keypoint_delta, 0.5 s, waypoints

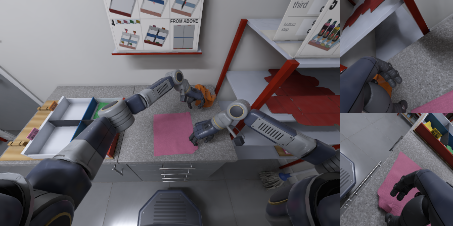R 148 557 257, 8 100 1, -99 8 -9, 32, tips 15 23 124, 24 70 125, 6 70 125, -10 41 66, -22 39 59. L 147 554 477, 7 100 1, -99 7 -10, 32, tips 15 -23 124, 24 -70 125, 6 -71 125, -10 -40 66, -21 -39 60. Base. Head 0 52. Camera 633, 0 79 61, 100 0 0

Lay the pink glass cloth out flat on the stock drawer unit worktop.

R498499500t500500500i500500500m500500500r500500500l500500500 L498500499505500501496500500t500500500i500500500m500500500r500500499l501500500 B500500500
